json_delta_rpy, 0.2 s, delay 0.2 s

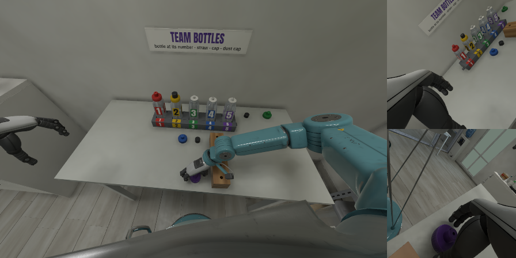R 318 -56 27, 0 1 -100, 0 100 1, 69, tips 15 4 125, 21 88 126, 4 87 126. L 397 373 293, 0 0 -100, -90 43 0, 85, tips 15 3 124, 21 -97 125, 4 -97 125. Base. Camera 127 -13 622, 61 -11 -78, -18 -98 0

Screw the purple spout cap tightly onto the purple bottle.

{"right": {"grip": 0.60, "thumb": {"thumb_x": 0.0, "thumb_y": 1.5, "thumb_z": 0.0}, "index": {"index_x": 0.0, "index_y": -2.6, "index_z": 0.0}, "middle": {"middle_x": 0.0, "middle_y": -3.2, "middle_z": 0.0}}}
